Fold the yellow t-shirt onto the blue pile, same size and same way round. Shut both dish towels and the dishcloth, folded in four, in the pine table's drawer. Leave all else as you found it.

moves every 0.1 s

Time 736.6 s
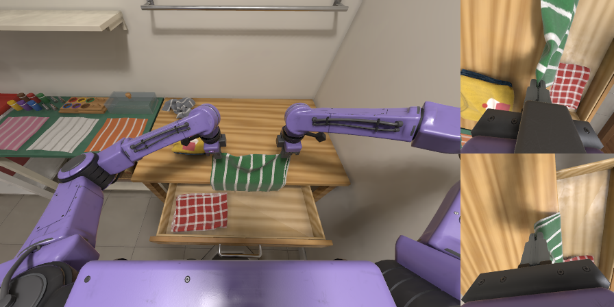C555 R558635343509599509501509400003e610547286 L490636343511599509501509400006e410594299 E500554

R500522527501500503500 L500522527501500499500
R499522528502500503500 L500522528502500499500
R499521528502500504500 L499521528e512513500
R500521529503499503500 L500521528503500499500
R500520529503499504500 L500520529
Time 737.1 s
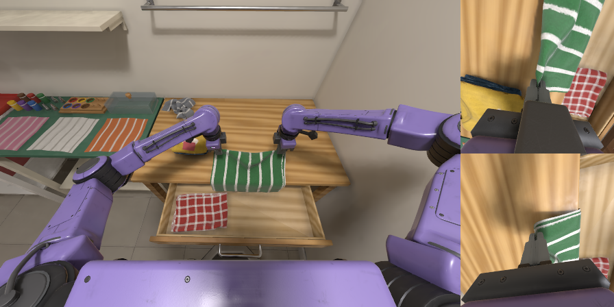C555 R558645355505599511501511401003e606553292 L490645354512599511501511401006e415598299 E500554

R500520529e492521512 L500520529503500500500
R500519529503500504500e491520512 L499519530503500500500
R500519530503500503500e491521511 L500518530503500499500
R500517531503500503500e487517512 L500517531503500499500
R499516531503500502500e485519513 L500516531503500499500
